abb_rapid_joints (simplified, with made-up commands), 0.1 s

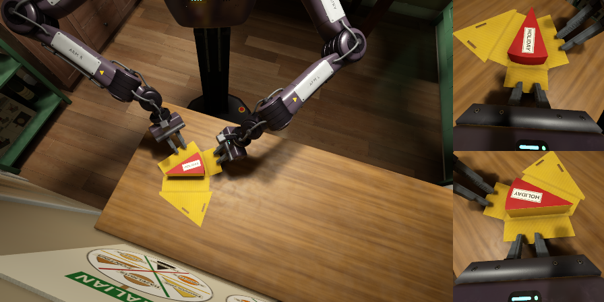R joints 54 64 -87 119 -32 -32 -92, 454 -149 32, 46 30 -84, 53 -85 -1, 25. L joints 57 33 -77 90 -52 -10 -124, 500 -7 32, 12 -54 -83, -97 -25 2, 25. Torso joints 764. Base. Camera 767 -8 750, -37 4 -93, 7 100 2
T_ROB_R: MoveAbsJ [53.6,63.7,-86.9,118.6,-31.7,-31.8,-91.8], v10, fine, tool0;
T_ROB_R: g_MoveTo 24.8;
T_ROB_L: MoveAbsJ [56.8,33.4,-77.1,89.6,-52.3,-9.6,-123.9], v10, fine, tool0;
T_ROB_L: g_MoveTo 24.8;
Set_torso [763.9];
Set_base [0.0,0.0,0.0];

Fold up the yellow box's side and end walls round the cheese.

T_ROB_R: MoveAbsJ [55.4,62.6,-85.5,119.7,-38.3,-31.9,-86.5], v100, fine, tool0;
T_ROB_R: g_MoveTo 18.9;
T_ROB_L: MoveAbsJ [58.2,33.1,-76.8,90.5,-55.5,-9.2,-121.5], v100, fine, tool0;
T_ROB_L: g_MoveTo 18.9;
Set_base [-0.1,0.1,0.0];
